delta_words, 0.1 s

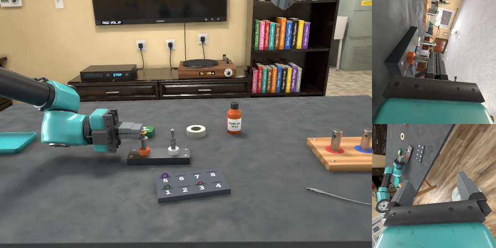R 91 10 124, 10 74 67, 63 47 -62, 94. L -126 280 654, 100 1 -7, 1 -100 0, 0. Camera 1155, -1 38 93, 100 3 0

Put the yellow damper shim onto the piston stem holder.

L right 0
